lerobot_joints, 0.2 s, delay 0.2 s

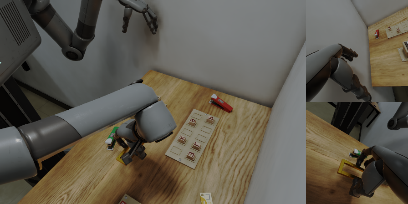R joints 63 59 -75 97 117 -78 -98, 475 -161 62, 1 -2 -100, -78 63 -2, 18, tips 17 22 108, 26 69 109, 6 44 68, -13 40 60. L joints 7 13 2 144 12 -113 11, 444 274 231, 0 0 -100, -100 0 0, 96, tips 17 13 122, 29 -106 123, 6 -107 125, -18 -107 121. Torso joints 698. Base. Camera 611 -489 605, -13 70 -71, 99 11 -6
{"right_j1.pos": 63.4, "right_j2.pos": 58.7, "right_j3.pos": -74.9, "right_j4.pos": 97.0, "right_j5.pos": 117.3, "right_j6.pos": -78.3, "right_j7.pos": -97.9, "right_grip.pos": 19, "right_thumb_x.pos": 16.9, "right_thumb_y.pos": 22.1, "right_thumb_z.pos": 107.5, "right_index_x.pos": 26.0, "right_index_y.pos": 69.4, "right_index_z.pos": 108.6, "right_middle_x.pos": 5.6, "right_middle_y.pos": 43.9, "right_middle_z.pos": 68.1, "right_ring_x.pos": -13.3, "right_ring_y.pos": 40.3, "right_ring_z.pos": 60.1, "left_j1.pos": 7.2, "left_j2.pos": 13.2, "left_j3.pos": 2.2, "left_j4.pos": 143.7, "left_j5.pos": 12.3, "left_j6.pos": -112.9, "left_j7.pos": 11.4, "left_grip.pos": 100, "left_thumb_x.pos": 16.8, "left_thumb_y.pos": 12.7, "left_thumb_z.pos": 121.9, "left_index_x.pos": 29.1, "left_index_y.pos": -106.0, "left_index_z.pos": 123.5, "left_middle_x.pos": 5.6, "left_middle_y.pos": -106.9, "left_middle_z.pos": 124.6, "left_ring_x.pos": -18.0, "left_ring_y.pos": -107.0, "left_ring_z.pos": 121.0, "t1.pos": 698.2, "forward.pos": 0.0, "left.pos": 0.0, "turn_left.pos": 0.0}

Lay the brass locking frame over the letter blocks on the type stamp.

{"right_j1.pos": 71.9, "right_j2.pos": 52.6, "right_j3.pos": -75.5, "right_j4.pos": 101.3, "right_j5.pos": 115.1, "right_j6.pos": -77.4, "right_j7.pos": -84.6, "right_grip.pos": 3, "right_thumb_x.pos": 18.2, "right_thumb_y.pos": 30.1, "right_thumb_z.pos": 105.2, "right_index_x.pos": 25.0, "right_index_y.pos": 59.9, "right_index_z.pos": 105.4, "right_middle_x.pos": 5.6, "right_middle_y.pos": 43.9, "right_middle_z.pos": 64.8, "right_ring_x.pos": -13.2, "right_ring_y.pos": 41.3, "right_ring_z.pos": 57.6, "left_j1.pos": 7.6, "left_j2.pos": 13.2, "left_j3.pos": 2.3, "left_j4.pos": 143.7, "left_j5.pos": 12.4, "left_j6.pos": -113.3, "left_j7.pos": 11.4, "left_grip.pos": 100, "left_thumb_x.pos": 16.8, "left_thumb_y.pos": 12.6, "left_thumb_z.pos": 122.0, "left_index_x.pos": 29.1, "left_index_y.pos": -106.0, "left_index_z.pos": 123.5, "left_middle_x.pos": 5.6, "left_middle_y.pos": -106.9, "left_middle_z.pos": 124.6, "left_ring_x.pos": -18.0, "left_ring_y.pos": -107.0, "left_ring_z.pos": 121.0, "t1.pos": 696.4, "forward.pos": 0.0, "left.pos": 0.0, "turn_left.pos": 0.0}
